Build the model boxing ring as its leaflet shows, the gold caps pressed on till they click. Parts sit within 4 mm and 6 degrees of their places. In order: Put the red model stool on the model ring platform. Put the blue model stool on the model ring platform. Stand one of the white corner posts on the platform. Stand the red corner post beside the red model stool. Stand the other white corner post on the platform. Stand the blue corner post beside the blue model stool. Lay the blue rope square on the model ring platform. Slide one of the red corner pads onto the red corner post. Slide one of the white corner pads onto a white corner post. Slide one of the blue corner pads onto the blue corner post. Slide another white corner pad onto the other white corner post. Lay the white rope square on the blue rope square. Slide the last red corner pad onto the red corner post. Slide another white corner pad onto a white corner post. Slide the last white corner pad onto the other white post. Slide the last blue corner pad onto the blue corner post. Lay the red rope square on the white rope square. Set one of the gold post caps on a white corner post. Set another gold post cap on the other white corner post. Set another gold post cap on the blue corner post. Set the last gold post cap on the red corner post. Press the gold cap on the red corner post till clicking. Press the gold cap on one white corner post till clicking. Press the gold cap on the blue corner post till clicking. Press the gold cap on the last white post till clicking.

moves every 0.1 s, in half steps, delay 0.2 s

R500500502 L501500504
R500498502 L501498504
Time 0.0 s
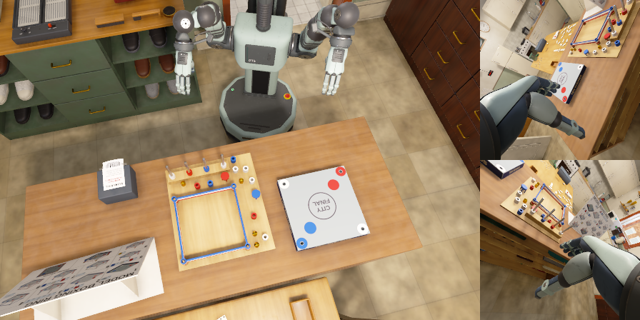C566 R450732431500600500485500401081t513490603i518589604m503590605r489590602e464725505 L565714418500600500515500599081t513510603i518411604m503411605r489410602e569726487

R500492502e500494498 L500490502e499494496
R499482504e500484498 L500484502e500484498
R499474504e500476498 L499474504e500476498
R499468504e499470496 L499468504e500470498
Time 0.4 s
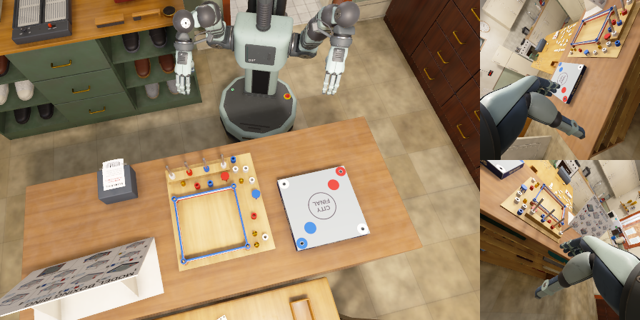C566 R450731431500600500485500401081t513490603i518589604m503590605r489590602e464724505 L565713417500600500515500599081t513510603i518411604m503411605r489410602e569726487

R500460502e499464496 L500460502e499464494
R500454502e501458496 L500454502e502464487
R500448502e505458495 L500446502e507472474
R500446502e505458495 L500446502e510472476
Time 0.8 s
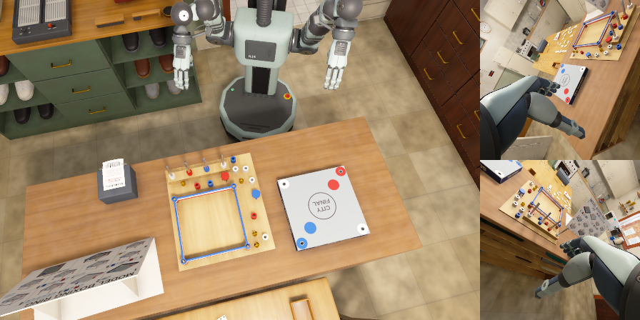C566 R450723431500600500485500401081t513490603i518589604m503590605r489590602e465716505 L565704418500600500515500599081t513510603i518411604m503411605r489410602e569718486

R500450502e501458496 L500452502e506464489
R500454502e500458498 L501456504e502458498
R501456504e500458498 L499456504e500458498
R499456504e499458496 L499456504e500458498
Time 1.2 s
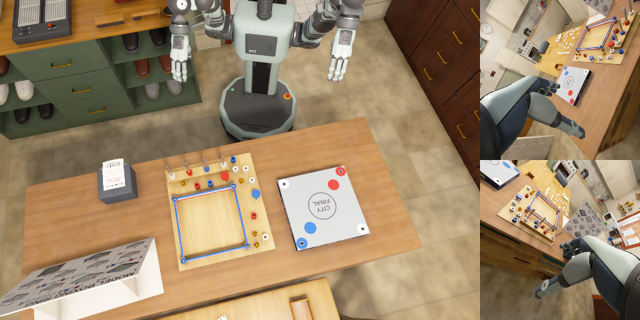C566 R450712431500600500485500401081t513490603i518589604m503590605r489590602e465706505 L565694417500600500515500599081t513510603i518411604m503411605r489410602e570710483

R498456502e499460496 L500456502e500458498
R500456502e499458496 L500456502e502458498
R500458502e499458496 L500458502e498458498
R501454504e499458496 L499456504e500458498
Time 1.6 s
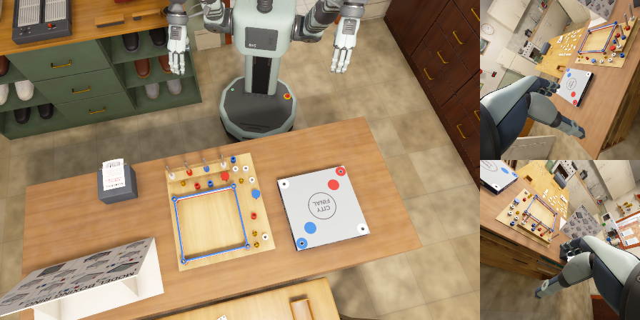C566 R450703431500600500485500401081t513490603i518589604m503590605r489590602e465697505 L565684417500600500515500599081t513510603i518411604m503411605r489410602e570701483

R499456504e499458496 L499456504e498458498
R501454504e499458496 L501454504e502458498
R500454502e499458496 L501454504e501458496
R500456502e499458496 L501456504e500458498
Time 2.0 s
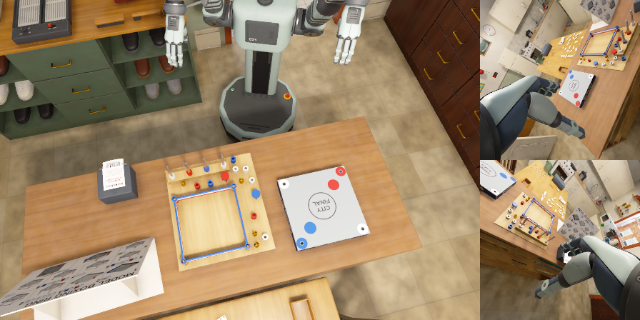C566 R450693431500600500485500401081t513490603i518589604m503590605r489590602e465688505 L565675418500600500515500599081t513510603i518411604m503411605r489410602e570691483

R500456502e499458496 L498456502e500458498
R498456502e499458496 L498458502e498456500
R499456504e499458496 L501456504e500458498
R501456504e499458496 L499454504e501460496
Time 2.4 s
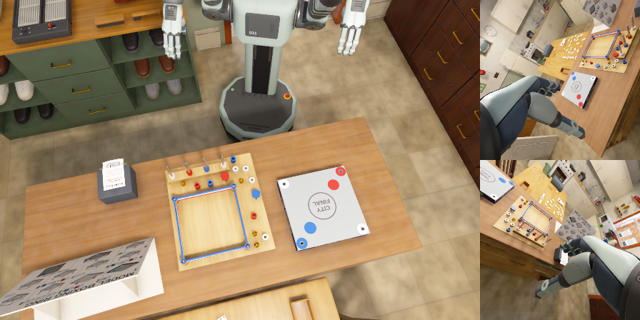C566 R450685431500600500485500401081t513490603i518589604m503590605r489590602e465681505 L565667417500600500515500599081t513510603i518411604m503411605r489410602e570684483

R501454504e499458496 L501454504e502458498
R500454502e499458496 L501456504e498456498
R500456502e500458498 L499458504e496456501
R499456504e499460496 L499456504e500460498
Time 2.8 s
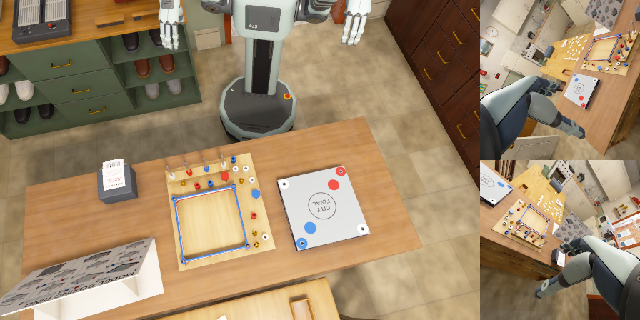C566 R450676431500600500485500401081t513490603i518589604m503590605r489590602e465671505 L565657417500600500515500599081t513510603i518411604m503411605r489410602e571675483

R499458504e499460496 L499458504e500458498
R501458504e499460496 L501458504e498458498
R500458502e499458496 L501458504e498458498
R498454502e499458496 L501454504e501458496
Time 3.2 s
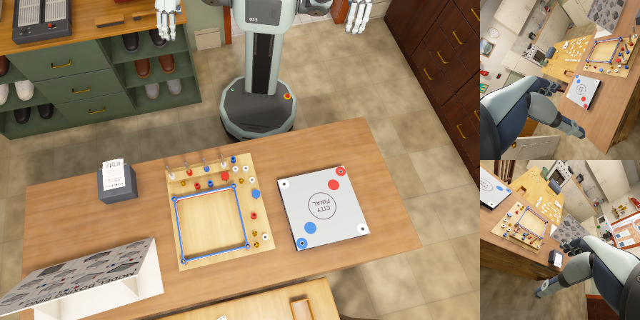C566 R450666431500600500485500401081t513490603i518589604m503590605r489590602e465660505 L565647418500600500515500599081t513510603i518411604m503411605r489410602e570663484

R499454504e499458496 L499456504e499458496
R501458504e500458498 L501460504e496456503
R501466504e496460499 L499466504e491448516
R499474504e493464497 L499472504e490448522
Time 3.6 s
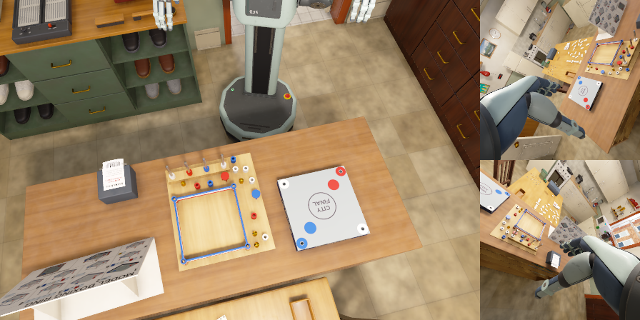C566 R450658431500600500485500401081t513490603i518589604m503590605r489590602e465653505 L565639417500600500515500599081t513510603i518411604m503411605r489410602e570657483

R499480504e495476497 L499480504e494466513
L499490504e498488500
Le499502496
hold
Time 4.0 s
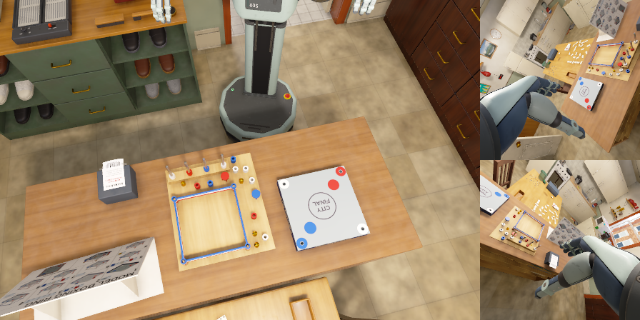C566 R449653431500600500485500401081t513490603i518589604m503590605r489590602e464645505 L565634418500600500515500599081t513510603i518411604m503411605r489410602e569646487

hold
hold
hold
Rm500499500
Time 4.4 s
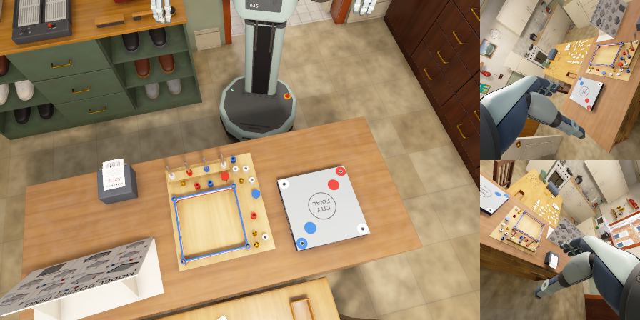C566 R450653431500600500485500401081t513490603i518589604m503590605r489590602e464645505 L565634417500600500515500599081t513510603i518411604m503411605r489410602e569646487

Ri498500500m500487500r500493501
Ri497500500m500460488r500468497
Ri496500500m501453471r501447476
Rm502462460r502453458
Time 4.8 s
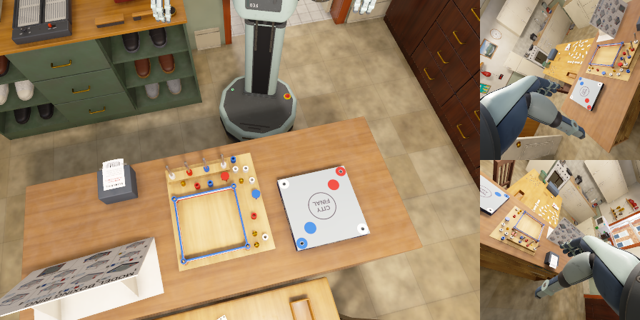C566 R450653431500600500485500401079t513490603i516589604m503575605r489580603e464645506 L565634417500600500515500599081t513510603i518411604m503411605r489410602e569646487

Ri498500500m502483468r502474460
Rm501495483r501493476
hold
Rm500499498r500500495
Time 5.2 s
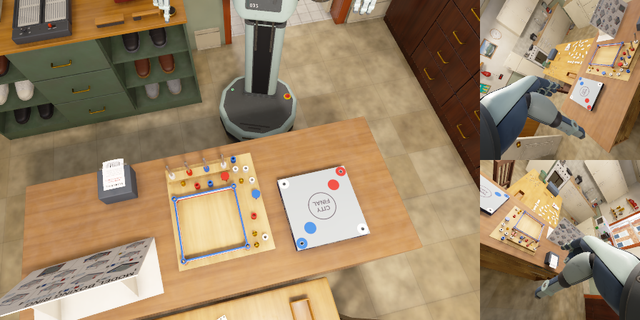C566 R450653431500600500485500401061t513490603i513589604m505537566r491534563e464645506 L565634417500600500515500599081t513510603i518411604m503411605r489410602e569646487

hold
Rr500501497 Li501500500r500507501
Lm501500500r500532497
Li502500500m502500500r501553476
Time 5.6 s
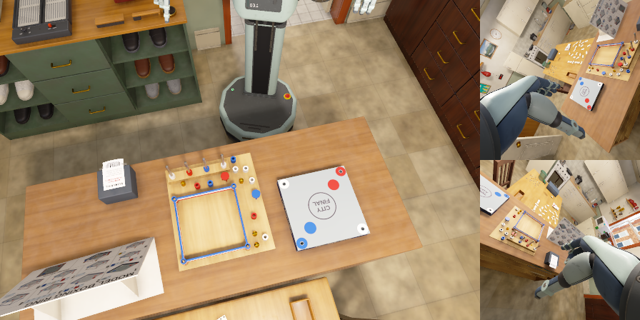C566 R450653431500600500485500401061t513489603i513589604m505536563r492533556e464645506 L565634417500600500515500599081t513510603i518411604m503411605r489411602e569646487

Lr502548460
Lr502526457
Lr501506474
hold
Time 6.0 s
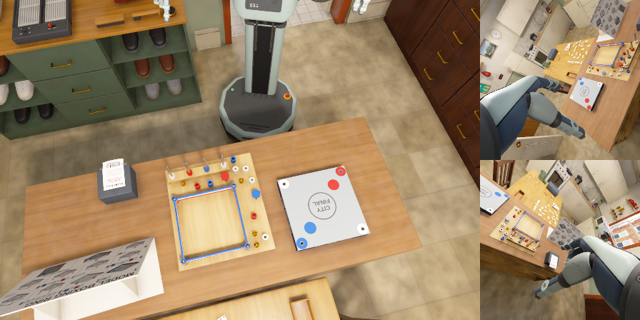C566 R450653431500600500485500401061t513489603i513589604m505536563r492534555e464645506 L565634417500600500515500599081t513510603i520411604m505411605r491465574e569646487

Lr500500496
Lr500500498 B502500499
B507500497
B515499494
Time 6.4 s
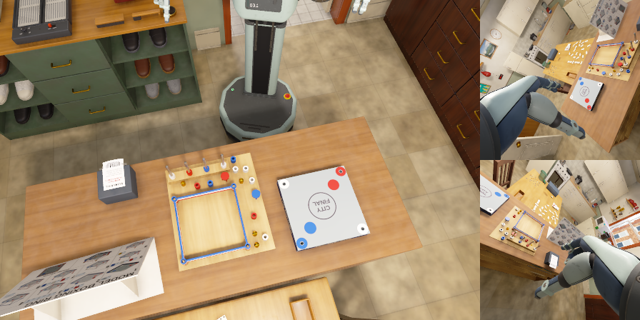C566 R450652431500600500485500401061t513489603i513589604m505536563r492534555e464645505 L565634417500600500515500599081t513511603i520411604m505411605r492466556e569646487

B523499490
B530499487
B537499484
B543498482
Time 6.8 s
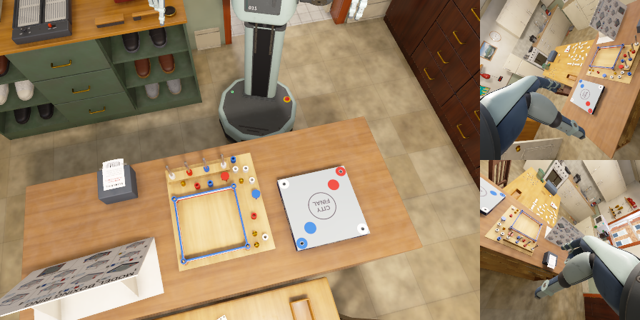C566 R445653425500600500482500402061t513489603i513589604m505536563r492534555e461645498 L560634408500600500518500598081t513511603i520411604m505411605r492466555e565647477

B547497480
B550497478
B553497477
B555497476
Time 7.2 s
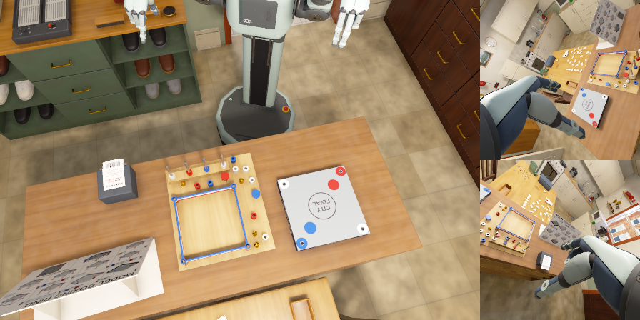C566 R434653410500600500477500403061t513489603i513589604m505536563r492534555e454645483 L548634387500600500523500597081t513511603i520411604m505411605r492466555e557646456

B556497476
B555498476
B552498478
B549498479
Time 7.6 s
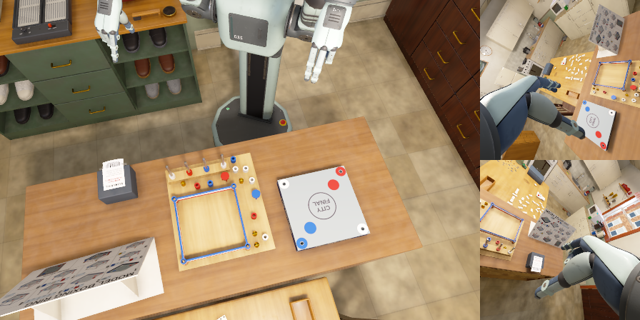C566 R419653393500600500470500405061t513489603i513589604m505536563r492534555e445645465 L531634362500600500530500595081t513511603i520411604m505411605r492466555e545646431

B544498481
B539498483
B533498486
B526499489
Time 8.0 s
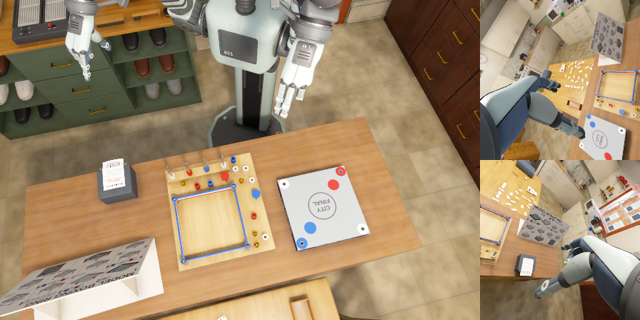C566 R408653382500600500465500406061t513489603i513589604m505536563r492534555e438645454 L518634345500600500535500594081t513511603i520411604m505411605r492466555e537646415

B519499492
B511500495
hold
hold
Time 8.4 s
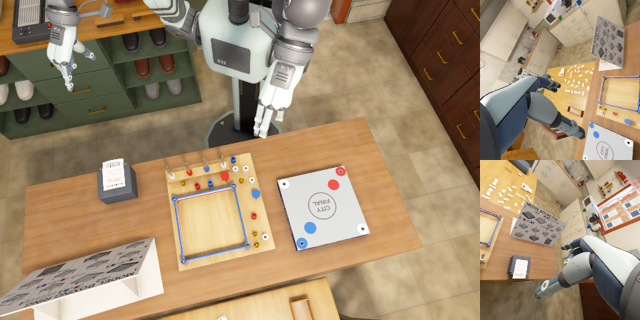C566 R400653375500600500462500407061t513489603i513589604m505536563r492534555e432645445 L509634335500600501538500593081t513511603i520411604m505411605r492466555e529646403

hold
hold
hold
hold
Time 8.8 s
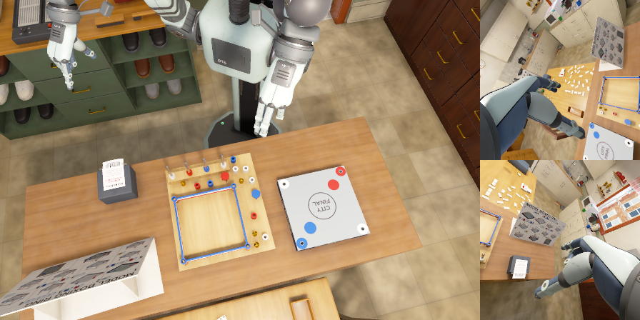C566 R401652377500600500462500407061t513489603i513589604m505536563r492534555e432645445 L510633337500600500538500593081t513511603i520411604m505411605r492466555e529646403

hold
hold
hold
L496510503t500497501i500505501m500503500
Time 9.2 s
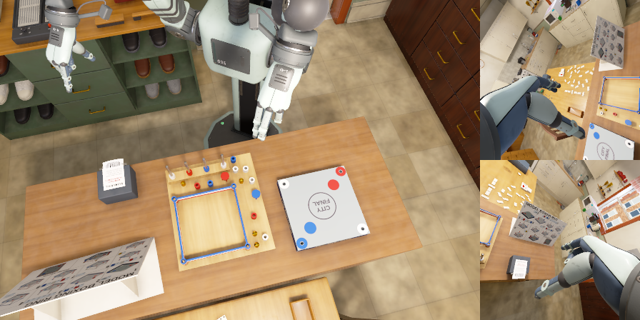C566 R400653375500600500462500407061t513489603i513589604m505536563r492534555e432645445 L509634335500600500538500593081t513511603i520411604m505411605r492466555e529646402

L487526496500502500500t500494501i500509501m500506500
R498502500 L476550492500506500500t500491501i500511501m500509500
L468570490500510500500t500489501i500511500m500511500
L462588491500512500500t500489500i500511500m500511500
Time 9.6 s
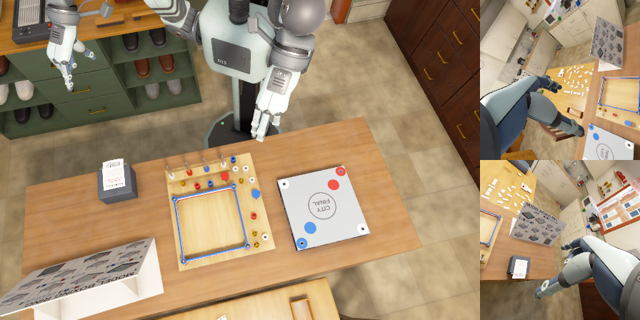C566 R400652376500600500462500407061t513489603i513589604m505536563r492534555e432645445 L508637335499600500539500592078t513507604i520418605m505414605r492466555e529645405

L460598491500514500500t500489500i500510500m500512500
L458602494500518498500t500490500i500504500m500505500
L458604494500520498500t500496500i500503500m500505500
L461606497498522500500t499500500i500501500m500501500e560518462
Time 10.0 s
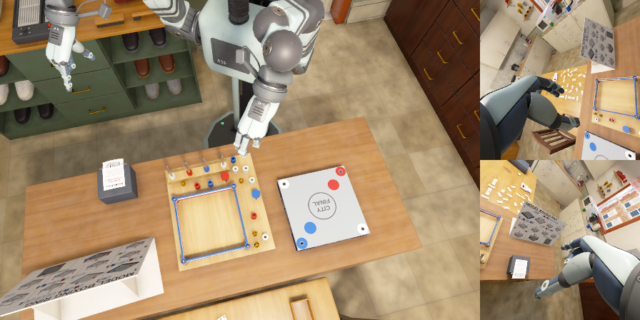C566 R400653376500600500462500407061t513489603i513589604m505536563r492534555e432645445 L498659332500600501549499587050t513492605i520431606m505429605r492466555e538642410

L462606501498522502500t500491499i500506499m500506499r500500499e559524456
L465606507498524502500t500500499i500501500m500501500r500500501e551528456
L467606510500526500500t500496500i500502500m500503500r500499500e541530458
L470606514500526500500t500502500i500498500m500500501r500500501
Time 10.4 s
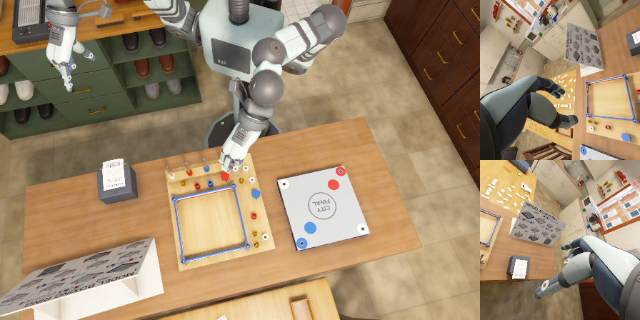C566 R400653376500600500462500407061t513489603i513589604m505536563r492534555e432645445 L491679331500600500561500579043t512488604i520434605m505432605r492466555e548644405

L470606516500526502500
L473608519500526502500
L478608523500526500500t500501500
L483608528500526500500
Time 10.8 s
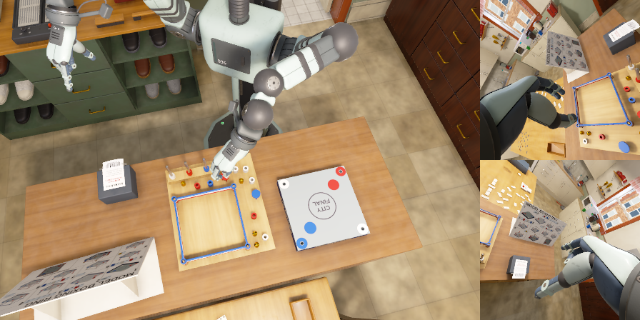C566 R400653376500600500462500407061t513489603i513589604m505536563r492534555e432645445 L485701333500600500575500567043t513488604i520433605m505433606r492466556e556651396

L484608532500524500500
L486606535500524500500
L489606537498524500500
R501500504 L491604540498522502500e503544461
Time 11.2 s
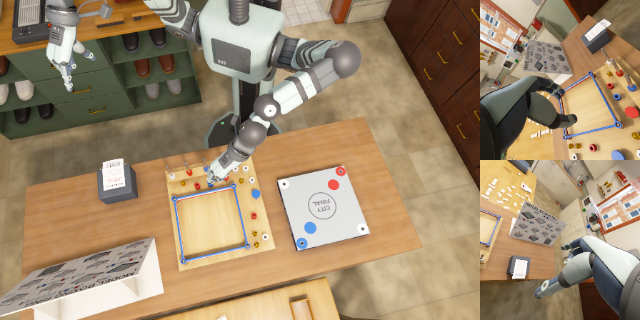C566 R400653376500600500462500407061t513489603i513589604m505536563r492534555e432645445 L481724338500600500586500552044t512489604i520433605m505433606r492466556e559658389

L494604542500520502500e501546461
L496602545500518500500e495546464
L499600549500516500500
L501590549500514500500
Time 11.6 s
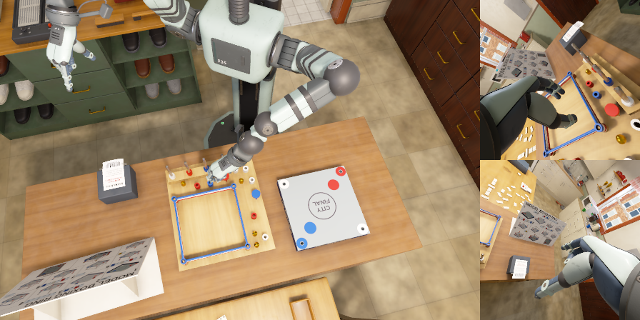C566 R400653376500600500462500408061t513489603i513589604m505536563r492534555e432645445 L479747346500600500593500538044t512489604i520433605m505433606r492466556e560666382

L502578542500510500500
L502556532500506500500
L502534522500504500500
L502514510
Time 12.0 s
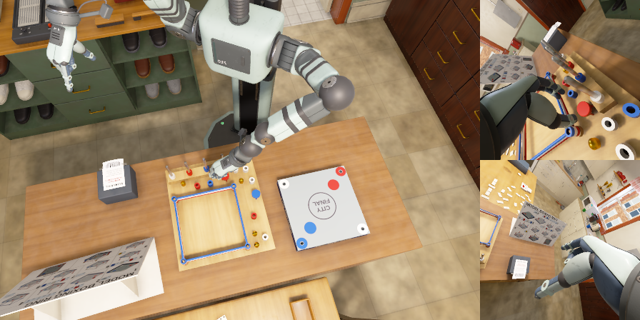C566 R400653376500600500462500407061t513489603i513589604m505536563r492534555e432645445 L479765355500600500596500529044t512489604i520433605m505433606r492466556e559674376

hold
hold
L498498502
L498500502
L500510500
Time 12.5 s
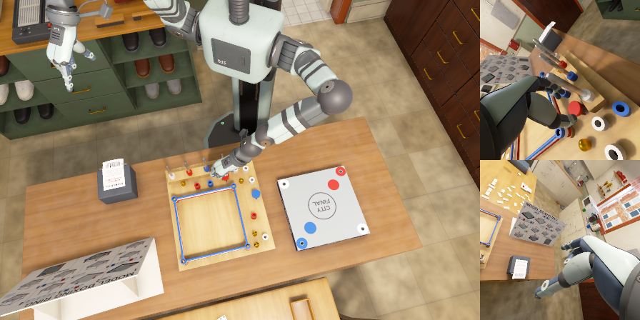C566 R400653376500600500462500407061t513489603i513589604m505536563r492534555e432645445 L479768357500600500596500528044t512489604i520433605m505433606r492466556e558677375

L503520495
L504526497
L502526500
L500524502
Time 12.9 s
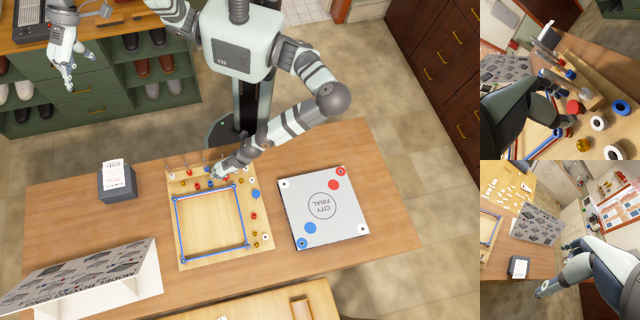C566 R400653376500600500462500407061t513489603i513589604m505536563r492534555e432645445 L480772356500600500596500528044t512489604i520433605m505433606r492466556e557679373

L500522502
L500514502
hold
hold
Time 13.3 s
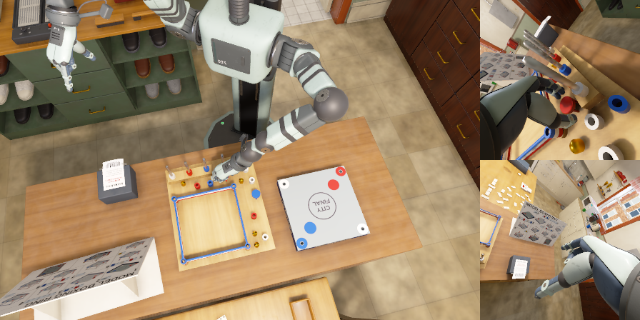C566 R400653376500600500462500407061t513489603i513589604m505536563r492534555e432645445 L480776356500600500596500528044t512489604i520433605m505433606r492466556e556681372

hold
hold
hold
L499496504
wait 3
Lt500496500i500503500m500504499
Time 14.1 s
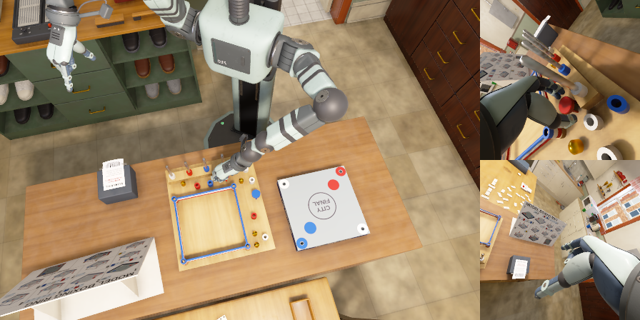C566 R400653376500600500462500407061t513489603i513589604m505536563r492534555e432645445 L480776356500600500596500528044t512489604i520433605m505433606r492466556e556681372

L502500502t500493500i500507500m500508499
Lt500490500i500510500m500511499
Lt500499500i500501500m500501500r500500499
Lt500495499i500502500m500502500r500500498
Lt500502500i500501500m500499500r500500499
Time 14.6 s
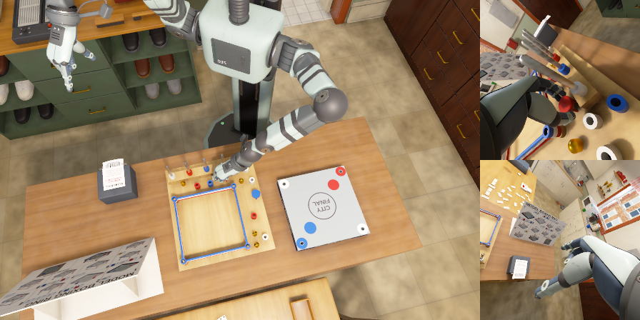C566 R400653376500600500462500407061t513489603i513589604m505536563r492534555e432645445 L480777356500600500596500528029t513482604i520440605m505441605r492466556e556682372

Lt500501500i500504500
Li500504500m500499500r500500501
Lt500498500i501500500m500501500
L500496502t501493499i500501499m500503499r500500499
L500488502r500500497
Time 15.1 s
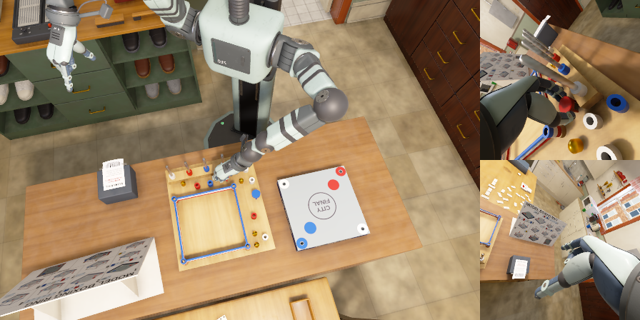C566 R400653376500600500462500407061t513489603i513589604m505536563r492534555e432645445 L480777356500600500596500528030t512483604i520442605m505440605r492466555e556682372

L500474502t500496500i499502500m500502500
L500454502t500495500i499503500m500502500
L506438499500498500500t500494499i499504499m500503499r500500498
L518436488500496500500r500500498e533472524
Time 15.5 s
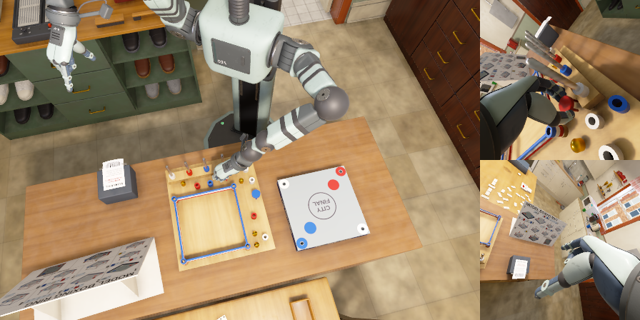C566 R400653376500600500462500407061t513489603i513589604m505536563r492534555e432645445 L480774356500600500596500528028t513481604i520441605m505441605r492466553e557680373

L536444477500492500500t500492498i500505499m500505499r500500498e543482524
L556460465500484500500t500491498r500500498e553490524
L573476456500478500500r500500498e557500524
L585490453500472500500r500499498e561510523
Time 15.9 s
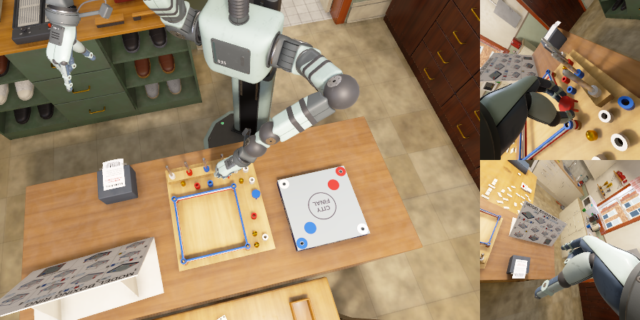C566 R400653376500600500462500407061t513489603i513589604m505536563r492534555e432645445 L485761352499600500595501532026t512481604i520442605m505442605r492466551e567674379

L591496456500466498500e560514525
L591498462500464498500
L586498469500464500500i499505499r500499499
L581498477500462500500
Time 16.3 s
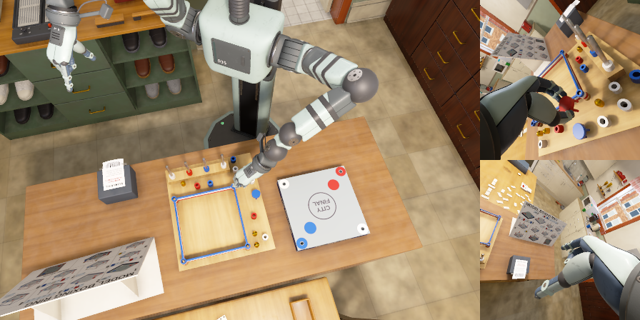C566 R400653376500600500462500407061t513489603i513589604m505536563r492534555e432645445 L501759344500600500587500549026t512480604i520442605m505442605r492465549e577675383

L578500481500462500500
L577500485500462498500
L577498489500462498500
L576496494500464498500
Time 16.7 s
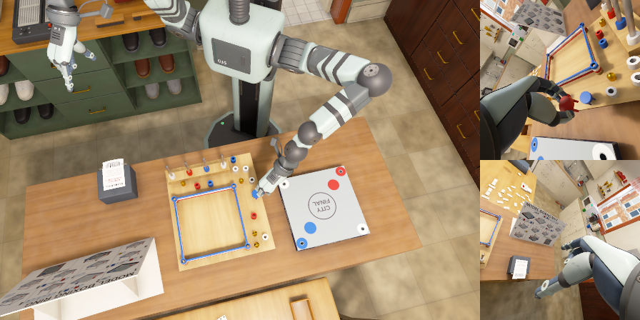C566 R401653376500600500462500407061t513489603i513589604m505536563r492534555e432645445 L518759338499600500571501571026t512480604i520442605m505442605r492465548e588679390

L575498500500464500500
L576498504500464500500t501491498r500499499e543540535
L574498506500464498500e551582531
L571498511500466498500t501490498e550632527
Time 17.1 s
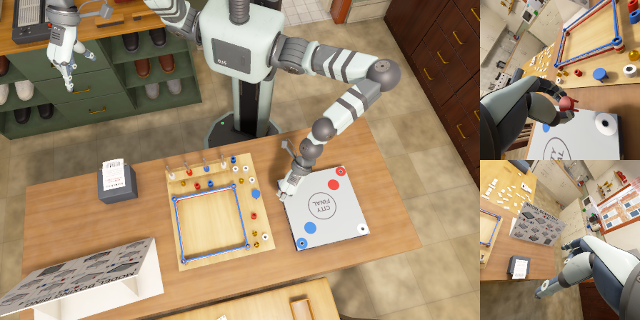C566 R401653376500600500462500407061t513489603i513589604m505536563r492534555e432645445 L535759336499600500549500587026t512480604i520442605m505442605r492464548e597684398

L572498513500468498500t501489498i499506499m500505498
L570498515500472498500m500506498
L565498520500476498500e506588523
L563498523500476498500e510550531
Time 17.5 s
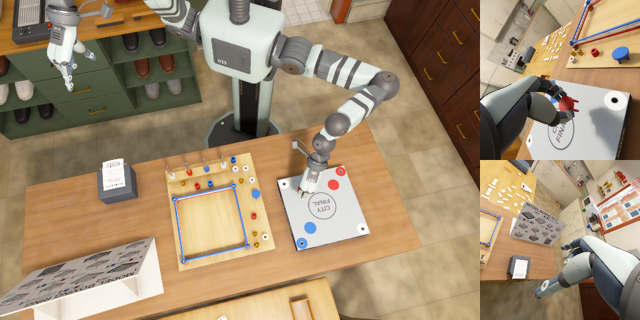C566 R401653376500600500462500407061t513489603i513589604m505536563r492534555e432645445 L550759337499600500526500596026t512480604i520442605m505442605r492464547e607708404

L561498523500478498500e515514538
L562500525500480498500e521498547
L564502529500480498500e517498548
L564508529500482498500e516504552
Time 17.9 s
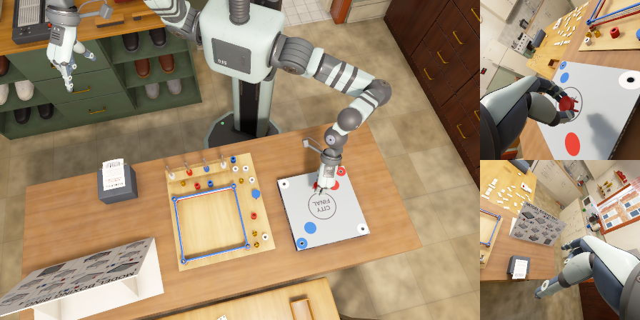C566 R400653376500600500462500407061t513489603i513589604m505536563r492534555e432645445 L563759341499600500510501600026t512481604i520442605m505442605r492464547e609721411

L556524528500484500500e515508556
L545534524500488500500e512510555
L528532517e507506539
L514522510500498498500e504502522
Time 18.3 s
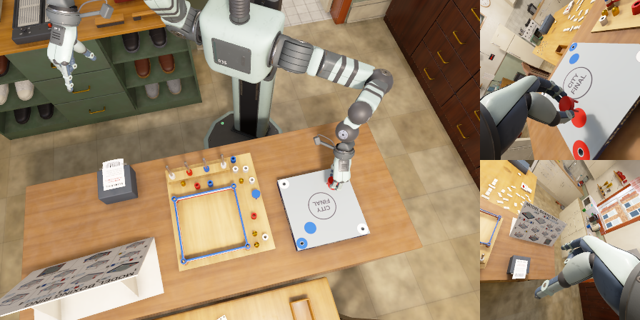C566 R401653376500600500462500407061t513489603i513589604m505536563r492534555e432645445 L577763347499600500495500600026t512481604i520442605m505442605r492464547e613723425

hold
L499502504
hold
hold
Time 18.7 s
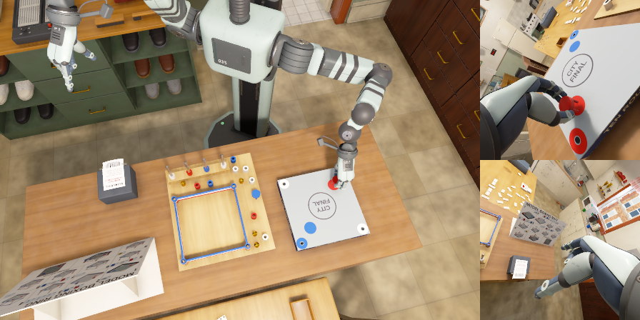C566 R401653376500600500462500407061t513489603i513589604m505536563r492534555e432645445 L580767348500600499494501600026t512481604i520442605m505442605r492464547e614723428

L498500500
L497502496e501488494
L497502494e503482495
L495504497500500498500e503484495
L496504499
